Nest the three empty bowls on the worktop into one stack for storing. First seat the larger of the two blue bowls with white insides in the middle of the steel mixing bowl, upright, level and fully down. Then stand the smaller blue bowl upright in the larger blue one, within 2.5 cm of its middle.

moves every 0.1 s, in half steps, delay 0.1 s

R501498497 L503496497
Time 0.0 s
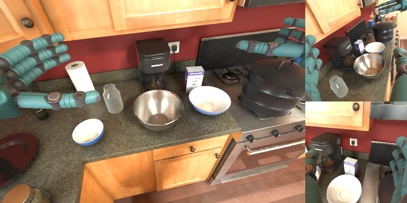C542 R603553390454507588589499546202t500381732i537616735m500616735r463616735e656448264 L436553342577507563559527424202t500620732i537383734m500383734r463383734e427469232

R503504497500498496500t500505500i500495500m500495500r500495500
R502516495502492488500
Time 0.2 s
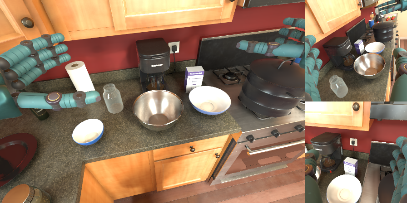C542 R602554390454507588588498547202t500381732i537616735m500616735r463616735e656448264 L437552342577507563559526424202t500620732i537383734m500383734r463383734e427469232

R504528494503486481500t500510500i500490500m500490500r500490500 L502496499
R506540493505484476500t500501500i500499500m500499500r500499500
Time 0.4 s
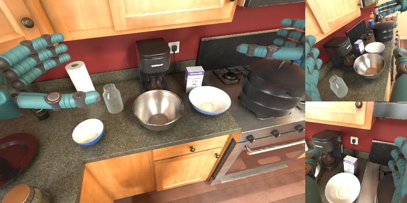C542 R602556389451509587586493550197t500386732i537611735m500611735r463611735e657448265 L436552342577507563559526424202t500620732i537383734m500383734r463383734e428469232

R505546491506482472500t500507502i500497501m500497501r500497501
R504548490505480470500t500501499i500498499m500498499r500498499
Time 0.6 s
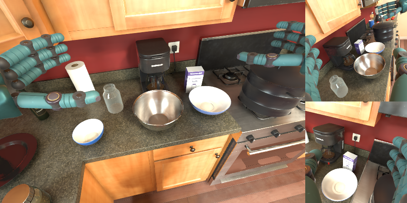C542 R602563388445513583580481556193t500388733i537609735m500609735r463609735e658451269 L436553343577507563559526424202t500620732i537383734m500383734r463383734e427469233

R504546490503480471500t500508499i500490499m500490499r500490499
R504546490503480471500t500508498i500490499m500490499r500490499
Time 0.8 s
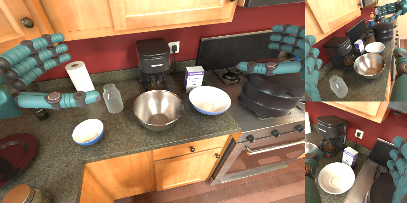C542 R602568387441517579573471562184t500392733i537604735m500604735r463604735e659452271 L437552343577507563559526424202t500620732i537383734m500383734r463383734e427469232

R502546490502482469500t500509500i500489500m500489500r500489500
R503546492504482468500t500507500i500488500m500488500r500488500
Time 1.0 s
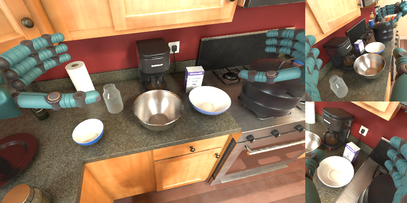C542 R603574386437523574565462566172t500398732i537598734m500598734r463598734e659453272 L437552342577507563559527424202t500620732i537383734m500383734r463383734e427469232

R501544491505482470500t500507500i500488500m500488500r500488500
R502546490503482471500t500507500i500488500m500488500r500488500
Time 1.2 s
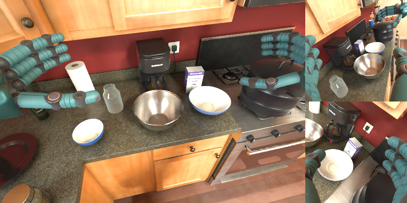C542 R602578386436527571557455569163t500400732i537592735m500592735r463592735e659454273 L436552342577507563559527424202t500620732i537383734m500383734r463383734e428469232

R502546490502482469500t500507499i500488500m500488500r500488500
R502546490504482468500t500508500i500488500m500488500r500488500
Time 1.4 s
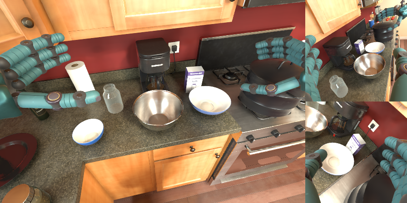C542 R602585385434535566544447572149t500406732i537583734m500583734r463583734e659455276 L437552343577507563559527424202t500620732i537383734m500383734r463383734e427469232

R501546491504482468500t500509500i500488500m500488500r500488500
R501546491502482469500t500510500i500489500m500489500r500489500
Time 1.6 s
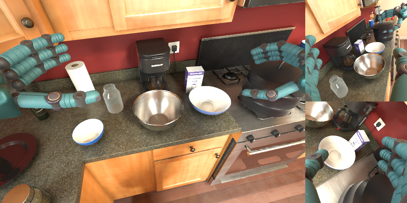C542 R602590384433541562532440574137t500410732i537576734m500576734r463576734e658456277 L437552342577507563559527424202t500620732i537383734m500383734r463383734e428469232

R500544489502482469500t500511500i500488500m500488500r500488500
R502544490502482469500t500511500i500495500m500495500r500495500
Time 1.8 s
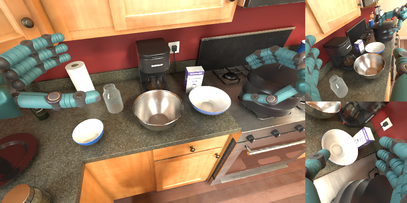C542 R602594383434546559523437575128t500414732i537571734m500571734r463571734e658456278 L437552343577507563559527424202t500620732i537383734m500383734r463383734e428469232

R501544491504482468500t500511500i500492500m500492500r500492500
R500546489505480470500t500511500
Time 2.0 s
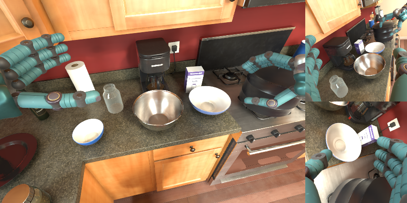C542 R602600382435553555510434575118t500420732i537566734m500566734r463566734e657456279 L437552342577507563559527424202t500620732i537383734m500383734r463383734e428469232

R498542490505482470500t500511500i500489500m500489500r500489500
R498536494504482468500t500511500i500488500m500488500r500488500
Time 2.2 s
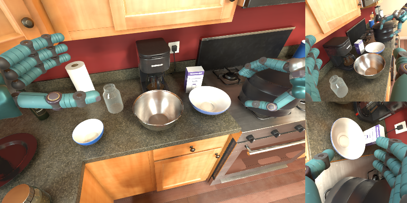C542 R602606381438560551494432573105t500428732i537561734m500561734r463561734e655457282 L437552343577507563559527424202t500620732i537383734m500383734r463383734e428469232

R498528494504482468500t500512500i500488500m500488500r500488500
R498524496504482468500t500512500i500488500m500488500r500488500
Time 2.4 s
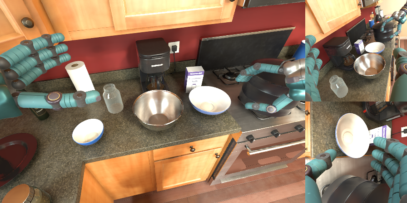C542 R602610381442566548481432570091t500434732i537553734m500553734r463553734e653456283 L437552343577507563559527424202t500620732i537383734m500383734r463383734e428469232

R497536497504482468500t500512500i500495500m500495500r500495500
R491556499503482471500t500512500i500495500m500495500r500495500
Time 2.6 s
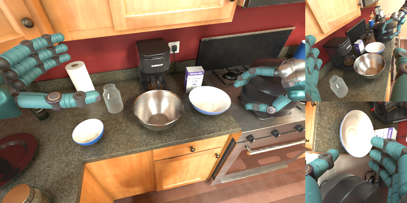C542 R602613380445570546471433568081t500439732i537548735m500548735r463548735e652456283 L437552342577507563559527424202t500620732i537383734m500383734r463383734e428469232

R486570504503482471500t500512500i500496500m500496500r500496500
R483574507505484470500t500503499i500497500m500497500r500497500
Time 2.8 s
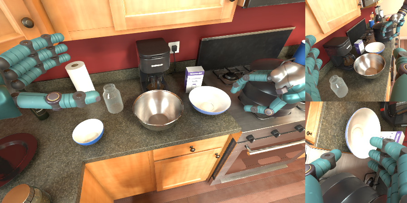C542 R600622381451576542456437564070t500447732i537546735m500546735r463546735e649459289 L436553342577507563560527424202t500620732i537383734m500383734r463383734e428469232

R486560508504486474500t500509498i500493499m500493499r500493499
R491540504503490481500t500504500i500499500m500499500r500499500
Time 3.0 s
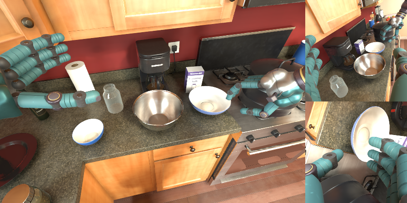C542 R599629382455580541448440561067t500449732i537544734m500544734r463544734e648460292 L436553343577507563559526424202t500620732i537383734m500383734r463383734e428469232

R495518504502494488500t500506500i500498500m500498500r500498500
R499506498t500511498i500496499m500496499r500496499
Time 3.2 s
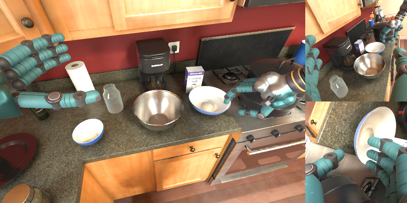C542 R597633383459582540442443558060t500454731i537542734m500542734r463542734e646463296 L436552343577507563559526424202t500620732i537383734m500383734r463383734e428469232

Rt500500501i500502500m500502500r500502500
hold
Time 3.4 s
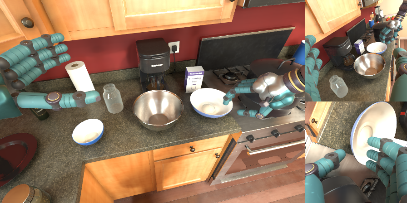C542 R597633383460582540441443558054t500458731i537540734m500540734r463540734e645463296 L436552342577507563559527424202t500620732i537383734m500383734r463383734e428469232

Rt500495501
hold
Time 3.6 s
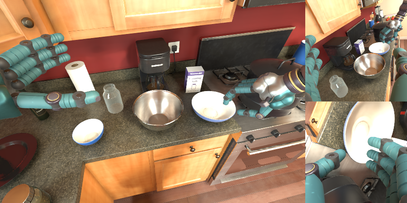C542 R597633383460582540442443558061t500454732i537544734m500544734r463544734e645463296 L436552342577507563559526424202t500620732i537383734m500383734r463383734e427469232

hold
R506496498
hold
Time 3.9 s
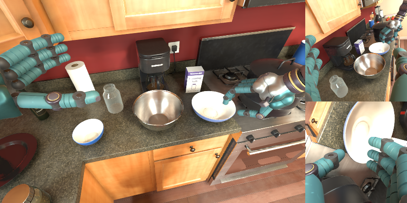C542 R598633383460582540442443558061t500454732i537544734m500544734r463544734e645463296 L436552342577507563559526424202t500620732i537383734m500383734r463383734e427469232

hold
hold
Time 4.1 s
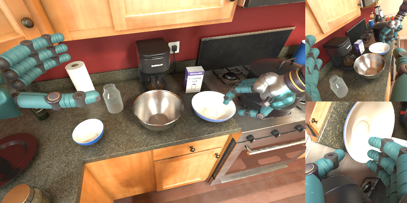C542 R598633383459582540442443558062t500454732i537544734m500544734r463544734e646463296 L436552342577507563559526424202t500620732i537383734m500383734r463383734e427469232

R503496477
R505498455t500502500i500498500m500498500r500498500
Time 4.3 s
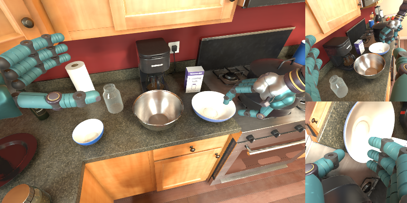C542 R598633382460582540442443558062t500454732i537544734m500544734r463544734e646463296 L436552343577507563559526424202t500620732i537383734m500383734r463383734e427469232

R504506442503500501500i500499500m500499500r500499500
R499518446
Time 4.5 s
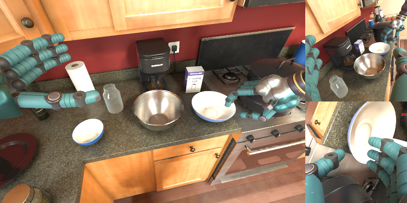C542 R598633375460582541442443558060t500455732i537543734m500543734r463543734e648461293 L436552342578507563559527424202t500620732i537383734m500383734r463383734e427469232

R491530473t500505500i500496500m500496500r500496500
R483538501t500507500i500493500m500493500r500493500
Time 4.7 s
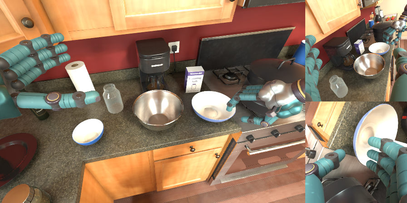C542 R598636372459581542442442557058t500456732i537542734m500542734r463542734e647463295 L436552342577507563559527424202t500620732i537383734m500383734r463383734e427469232

R480540515t500512500i500489500m500489500r500489500
R484532513t500512500i500489500m500489500r500489500e467526542
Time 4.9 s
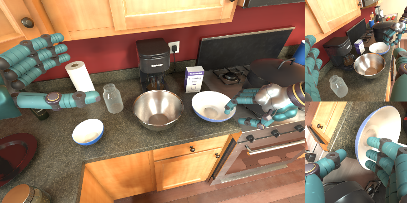C542 R595641374459582541442442558047t500461732i537537734m500537734r463537734e645466299 L436553343577507563559526424202t500620732i537383734m500383734r463383734e428469232

R492516508t500512500i500489500m500489500r500489500e467516529
R497504503t500512500i500489500m500489500r500489500e473508518
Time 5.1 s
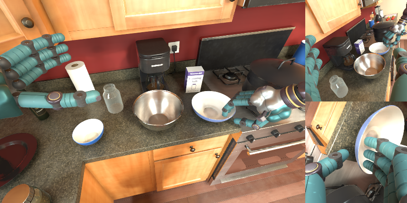C542 R594644375459582541442442558033t500468732i537530734m500530734r463530734e642468302 L437553343577507563559526424202t500620732i537383734m500383734r463383734e428469232

Rt500512500i500489500m500489500r500489500e482504510
Rt500510500i500489500m500489500r500489500
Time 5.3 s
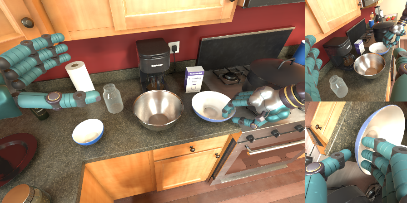C542 R594644375459582541442442557023t500473732i537525734m500525734r463525734e641468303 L436552342577507563559527424202t500620732i537383734m500383734r463383734e428469232

Rt500504498i500498499m500498499r500498499
Rt500510496i500496498m500496498r500495498
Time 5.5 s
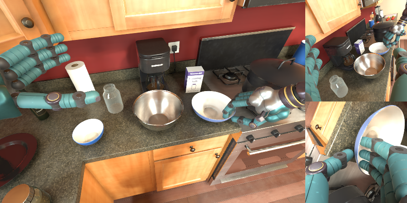C542 R594644375459582541442442557012t500478732i537520735m500519734r463521735e640468303 L436552342577507563559526424202t500620732i537383734m500383734r463383734e428469232

Rt500516492i500493497m500495497r500492496
Rt500517493i500492497m500494498r500491497
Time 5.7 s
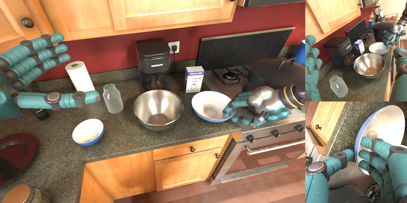C542 R594644375459582541442442558009t500480731i537520734m500517733r463521734e639468303 L436553342577507563559526424202t500620732i537383734m500383734r463383734e428469232

Rt500516493i500491497m500494498r500490496
R501498497r500489497
Rr500489496
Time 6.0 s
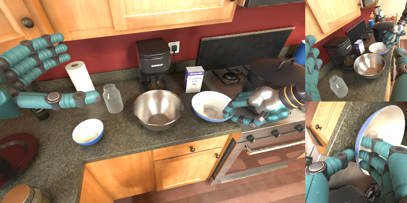C542 R594644375459582541442442558005t500481730i537520734m500515732r463521734e639468303 L436552342577507563559526424202t500620732i537383734m500383734r463383734e428469232

Rm500497499
R502494499
R499476503
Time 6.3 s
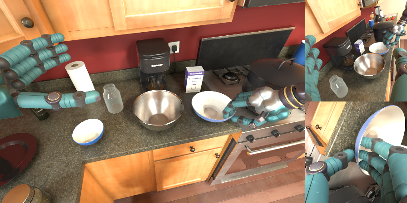C542 R594644375459582541442442557005t500481730i537520734m500515732r463521734e639468303 L436552343577507563559526424202t500620732i537383734m500383734r463383734e428469232

R497456503
R494442502
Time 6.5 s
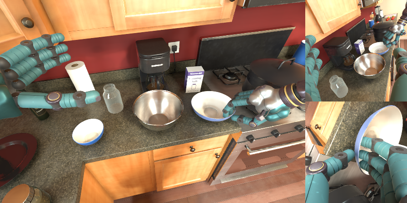C542 R593641376459582541442442557005t500481730i537520734m500515732r463521734e640467302 L436553343577507563559526424202t500620732i537383734m500383734r463383734e428469232

R492434501
R483430501
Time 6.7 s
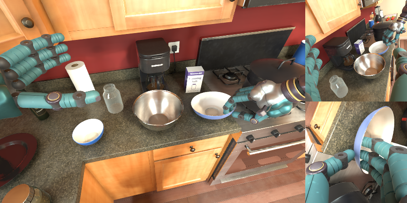C542 R592633376460582541442443558004t500483729i537521734m500515732r463521734e641461295 L436552342578507563559526424202t500620732i537383734m500383734r463383734e427469232

R475428497500500500500t500513495i500489496m500496498r500489496
R463420494
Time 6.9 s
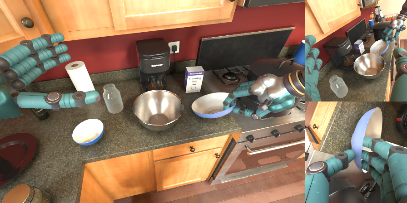C542 R590626376460582540442443558004t500484728i537522735m500516732r463522735e641456290 L436552342577507563559526424202t500620732i537383734m500383734r463383734e427469232

R453408491501502502500t500511497i500487495m500494498r500487495
R450408488499502503500
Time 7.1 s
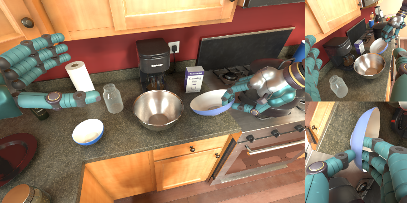C542 R585617375461583541442444559004t500484729i537521735m500516732r463522735e640451283 L437553343578507563559526424202t500620732i537383734m500383734r463383734e427469232

R452412489e469460450
R451422492501500502500e472468458
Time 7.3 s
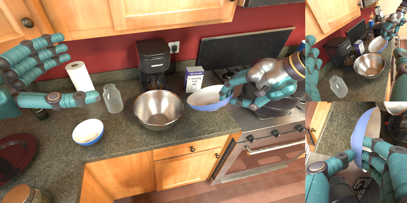C542 R580609374461583540442444560004t500484729i537521735m500516733r463522735e636446277 L436552342577507563559526424202t500620732i537383734m500383734r463383734e427469232

R447430492e471474462
R444438491500502500500e469478467
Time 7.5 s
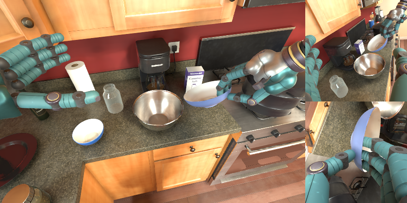C542 R574602373462583540442445560003t500484729i537521735m500516733r463522735e632443272 L436553342577507563559526424202t500620732i537383734m500383734r463383734e427469232

R443448489498504501500e466482475
R446458490498504501500e458486483
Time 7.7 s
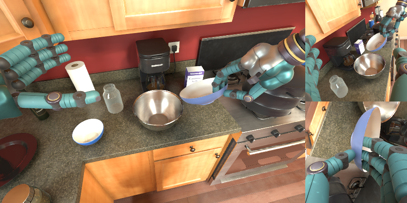C542 R568597372463584540443446562003t500484729i537521735m500516733r463522735e628440268 L436552343577507563559526424202t500620732i537383734m500383734r463383734e427469233

R448464489498504501500e457490485
R443468489499504498500e453490487
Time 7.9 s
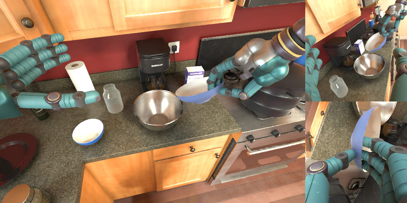C542 R562594371464585539443447563003t500484729i537521735m500516733r463522735e622438266 L436553343577507563559526424202t500620732i537383734m500383734r463383734e427469232

R436472486499506498500e445490488
R428476484497506499500t500510496m500494497r500486494e435492490
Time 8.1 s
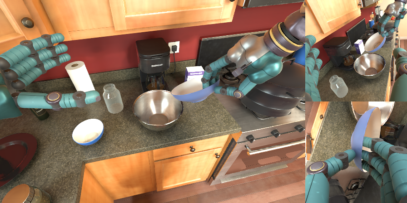C542 R555592370466586539444449565003t500484729i537521735m500516733r463522735e616437264 L436552343577507563559526424202t500620732i537383734m500383734r463383734e427469232

R417480483497508497500e424496490
R405482479497508497500e417498489
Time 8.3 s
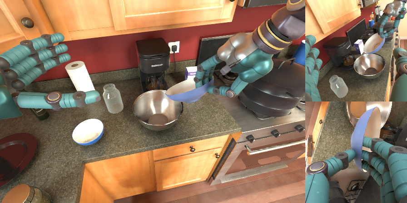C542 R547590368469587537445451568003t500484729i537521735m500515732r463521735e608436262 L436553342577507563559526424202t500620732i537383734m500383734r463383734e428469232

R398484478497510497500e408502486
R398486478497510497500e397506482
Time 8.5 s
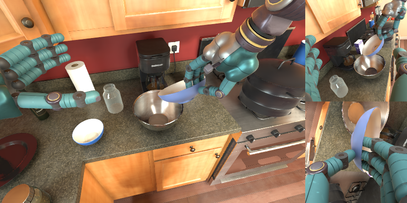C542 R538589366471588537446453570003t500483729i537521735m500515732r463521735e603436262 L436553343577507563559526424202t500620732i537383734m500383734r463383734e428469232

R402494478498508496500e399510486
R409502479e412514491
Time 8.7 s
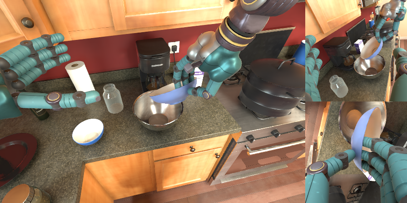C542 R524589364475590535448457574003t500483729i537521735m500515732r463521735e586437258 L436553342577507563559526424202t500620732i537383734m500383734r463383734e428469232

R428506484503502501500e434516497
R450506488502502504500t500509497i500487494e458514502
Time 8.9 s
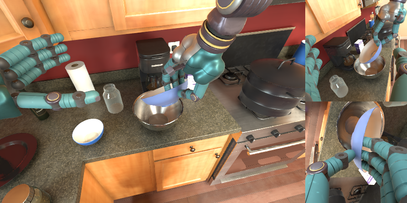C542 R517590362477591535448458574003t500483729i537521735m500515732r463521735e581437257 L436553342577507563559526424202t500620732i537383734m500383734r463383734e428468232

R475502493
hold
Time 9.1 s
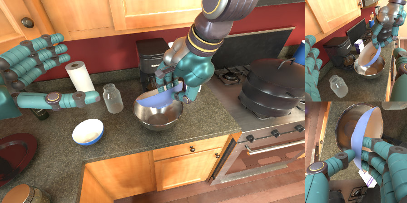C542 R512591361477591535449458575003t500483729i537520734m500515732r463521735e574439256 L436553343577507563559526424202t500620732i537383734m500383734r463383734e428468232

R505494496
hold
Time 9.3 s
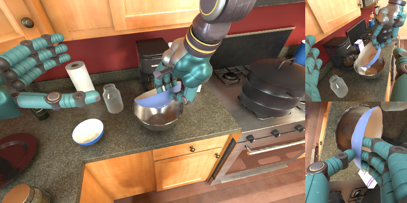C542 R512591361476591535449458575003t500483729i537520734m500515732r463521735e574439257 L436552342577507563559526424202t500620732i537383734m500383734r463383734e428468232

hold
R504494498503500503500
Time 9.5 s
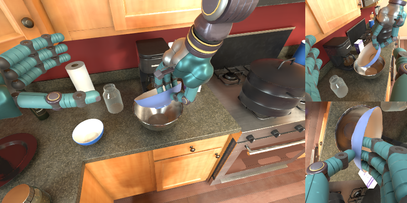C542 R512591361476591535449457575003t500483729i537520734m500515732r463521735e575439257 L436552342577507563559527424202t500620732i537383734m500383734r463383734e428468232

R504504498
R504526498
